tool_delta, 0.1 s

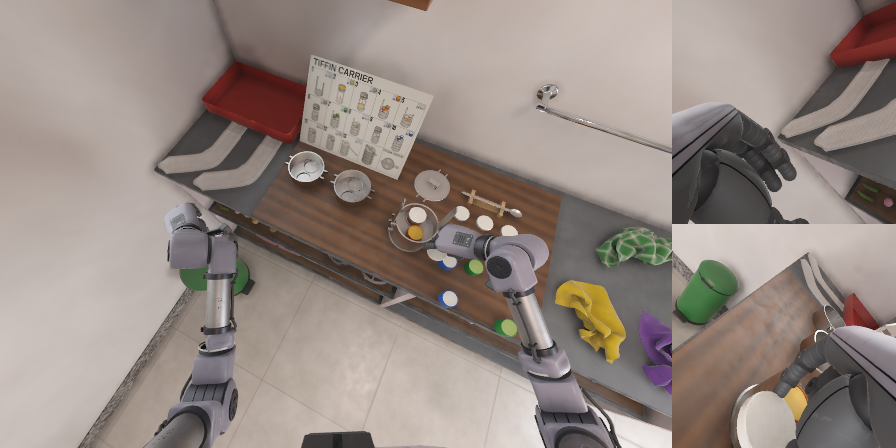R 294 710 198, 4 98 18, -92 -4 39, 34, tips 15 12 124, 23 77 126, 5 45 65, -12 42 58, -27 39 53. L -389 681 271, -16 97 20, 57 25 -78, 32, tips 15 -23 124, 23 -71 125, 5 -70 125, -13 -70 122, -33 -71 109. Base. Camera 856, 0 93 36, 100 0 0

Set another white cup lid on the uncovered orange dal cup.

R514539485500500500485t501508499i499492499m500500500r500500500l500500500 L500500500500500500501t500500500i500500500m500501500r500500500l500499500 B500500500
